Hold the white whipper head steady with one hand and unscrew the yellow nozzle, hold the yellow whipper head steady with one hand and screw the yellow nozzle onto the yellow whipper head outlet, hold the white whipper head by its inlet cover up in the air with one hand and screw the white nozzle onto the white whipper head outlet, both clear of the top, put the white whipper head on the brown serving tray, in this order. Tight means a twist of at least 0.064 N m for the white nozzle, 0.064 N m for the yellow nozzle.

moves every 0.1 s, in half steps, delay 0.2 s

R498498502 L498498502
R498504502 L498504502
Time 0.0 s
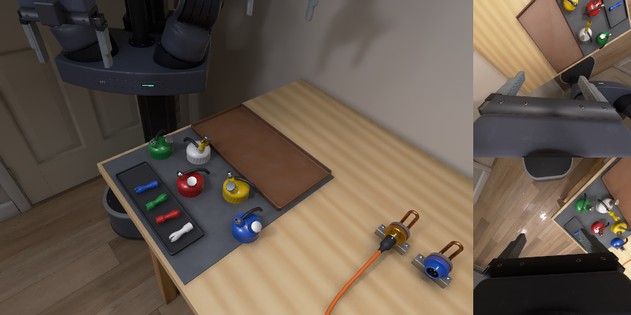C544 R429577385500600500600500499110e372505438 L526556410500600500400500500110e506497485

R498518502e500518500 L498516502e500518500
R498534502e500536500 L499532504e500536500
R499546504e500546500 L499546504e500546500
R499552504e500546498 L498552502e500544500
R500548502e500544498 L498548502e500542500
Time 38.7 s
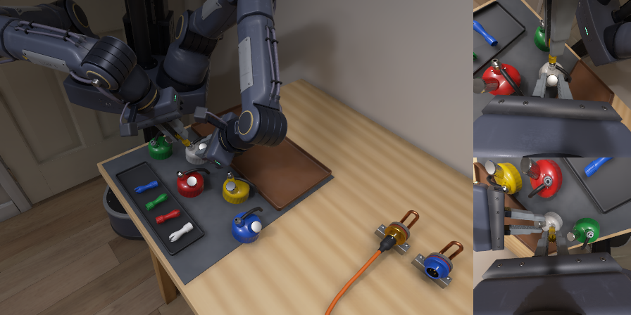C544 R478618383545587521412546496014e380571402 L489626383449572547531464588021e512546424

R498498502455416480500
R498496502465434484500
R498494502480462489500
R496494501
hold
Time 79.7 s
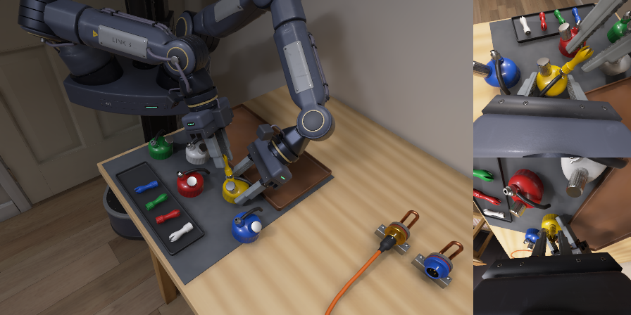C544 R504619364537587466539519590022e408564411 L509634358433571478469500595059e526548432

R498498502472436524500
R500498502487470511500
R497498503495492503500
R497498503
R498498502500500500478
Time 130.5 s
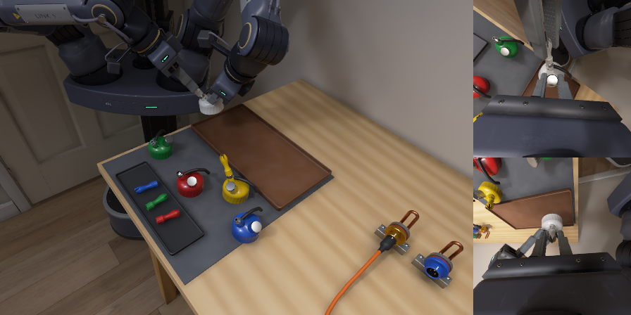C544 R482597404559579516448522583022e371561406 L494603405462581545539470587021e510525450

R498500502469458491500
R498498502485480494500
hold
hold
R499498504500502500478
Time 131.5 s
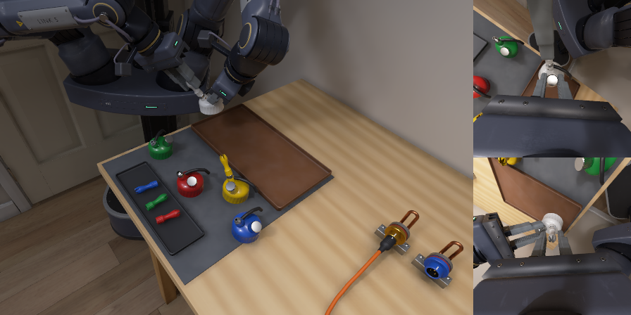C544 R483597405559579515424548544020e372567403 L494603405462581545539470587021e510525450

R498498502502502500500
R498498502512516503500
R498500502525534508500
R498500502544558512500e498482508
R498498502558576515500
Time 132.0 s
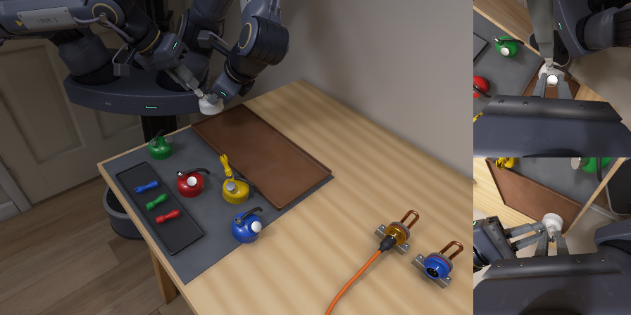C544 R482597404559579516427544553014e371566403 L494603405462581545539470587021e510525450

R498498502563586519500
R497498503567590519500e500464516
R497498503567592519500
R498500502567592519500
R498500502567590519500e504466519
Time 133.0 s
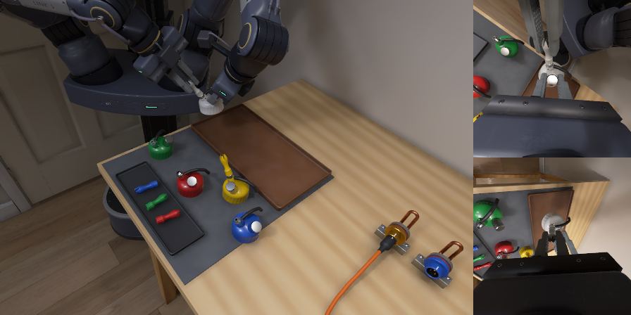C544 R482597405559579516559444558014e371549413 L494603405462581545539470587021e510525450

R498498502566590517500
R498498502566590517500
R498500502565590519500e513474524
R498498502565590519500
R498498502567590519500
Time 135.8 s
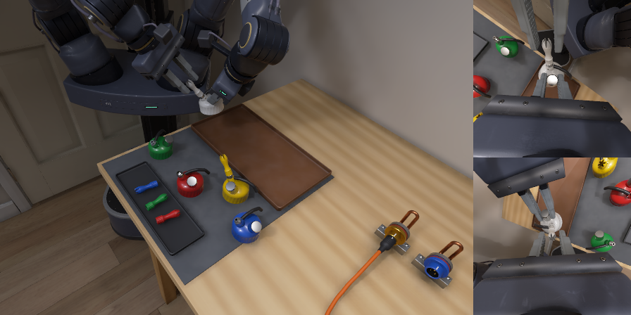C544 R481595404559579516458547423028e384526436 L495603405462581545539470587021e510525451

R480474497e488496508 L500498502
R492488500e498498502 L505502503500496502500
L515510506501486504500
L539526511502468511500
L560542516502450517500
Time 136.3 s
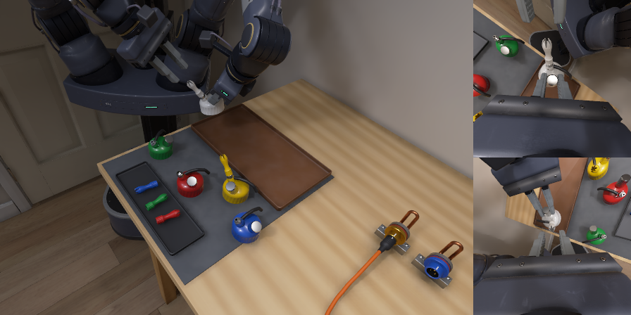C544 R476588403559579516458547423028e380524440 L495604405460581544537471588021e510525451

L571552520503440521500
L571554520501440521500
L552548516501456515500
L528540511500474508500e517516488
L509532504502488502500
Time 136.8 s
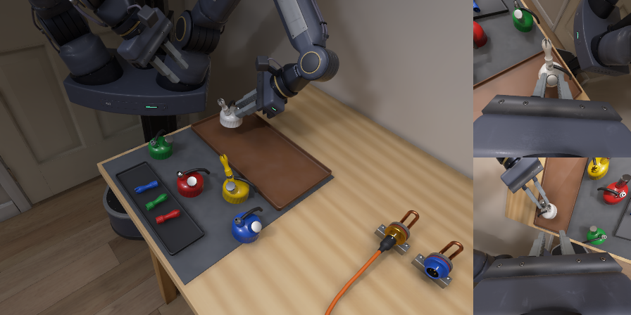C544 R476589403559579516458547423028e380524440 L512616409432571520498471596021e518528452

L502530502
L499524504500500500500
L499516504
L498508502
hold
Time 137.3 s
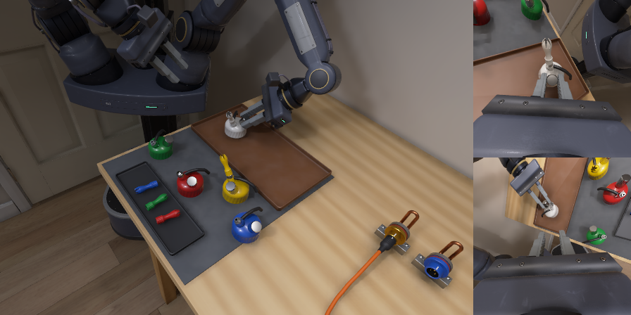C544 R476589403559579516458547423028e380524440 L514625410429569515491471595021e521532449

hold
hold
L498498502500500500511
hold
hold
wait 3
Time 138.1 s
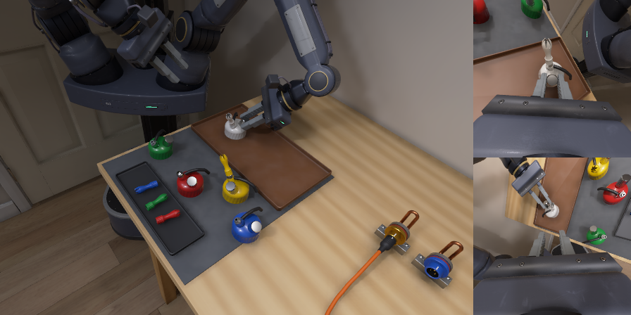C544 R476589403559579516458547423028e380524440 L514625410429569515491471595026e522532449

L502494502
L508488500
L517482498
L523476497
L525466498
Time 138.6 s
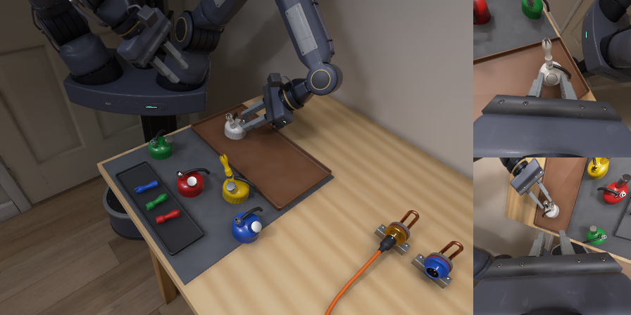C544 R476589403559579516458547423028e380524440 L515624409429569515491471595032e522532449

L526458496
L521446497
L517430498
L513420499500500500528
L510420500
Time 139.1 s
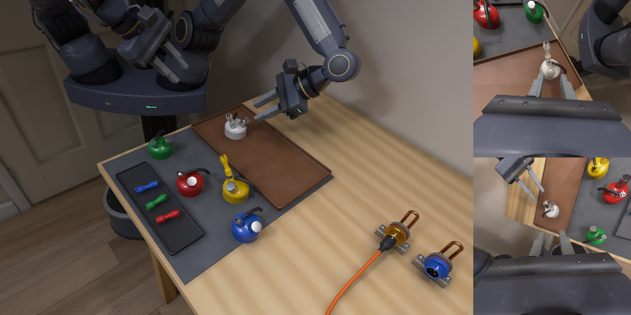C544 R476589403559579516458547423028e380524440 L522613408429569515491471595032e522532451

L508436500
L502460500
L500480500
hold
hold
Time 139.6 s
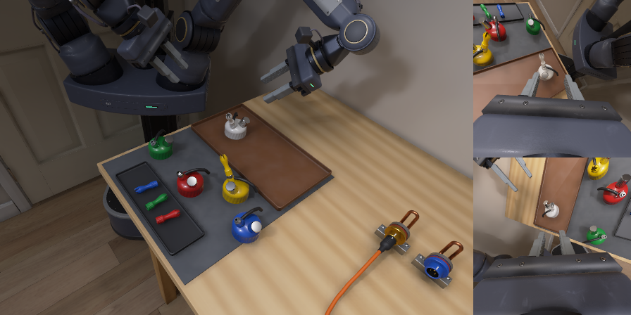C544 R476589403559579516458547423028e380524440 L525598407429569515491471595057e519528455

hold
hold
hold
hold
hold
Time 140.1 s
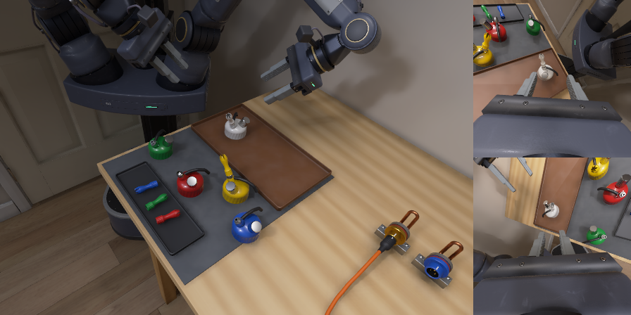C544 R476589403559579516458547423028e380524440 L525597407429569515491471595060e519528455

hold
hold
hold
hold
hold
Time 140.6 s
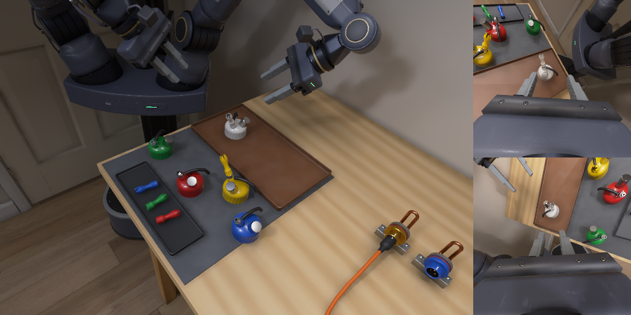C544 R476589403559579516458547423028e380524440 L525597407429569515491471595060e519528455

done
